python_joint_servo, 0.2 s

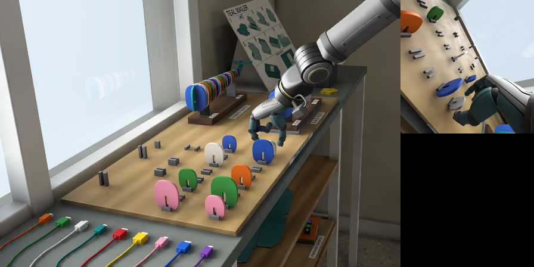R joints -1 13 -1 117 -46 17 36, 518 -33 50, 0 -26 -97, 100 0 0, 24, tips 13 14 104, 13 65 105, 5 37 62. Torso joints 517. Base. Camera 167 987 457, 43 -84 -34, -90 -43 -6
arm.servo_j([-0.024, 0.229, -0.016, 2.043, -0.806, 0.298, 0.634])
arm.gripper.move(0.024)
arm.move_thumb(0.013, 0.014, 0.104)
arm.move_index(0.013, 0.065, 0.105)
arm.move_middle(0.005, 0.037, 0.062)
torso.move(0.517)
base.move(0.000, 0.000, 0.000)

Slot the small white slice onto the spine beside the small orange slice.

arm.servo_j([-0.059, 0.254, -0.052, 2.053, -0.871, 0.269, 0.708])
arm.gripper.move(0.025)
